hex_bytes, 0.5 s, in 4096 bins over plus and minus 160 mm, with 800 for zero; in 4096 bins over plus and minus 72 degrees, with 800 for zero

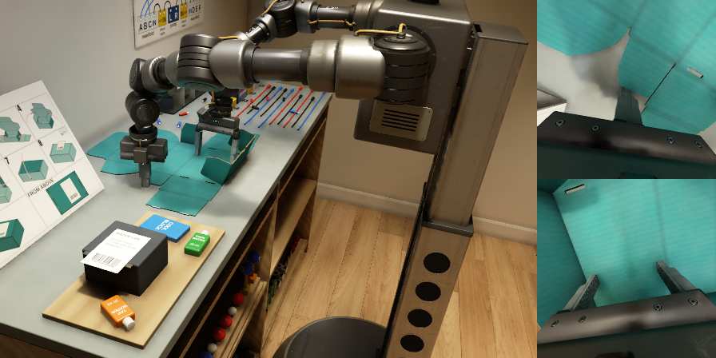R -105 647 1320, -6 98 -19, -95 0 30, 100. L -270 651 1140, 0 100 1, 100 0 -3, 0. Base. Camera 663, 4 47 88, 100 -8 0

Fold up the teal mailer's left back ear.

80080080080080080016682580A723800800800FFF800800800
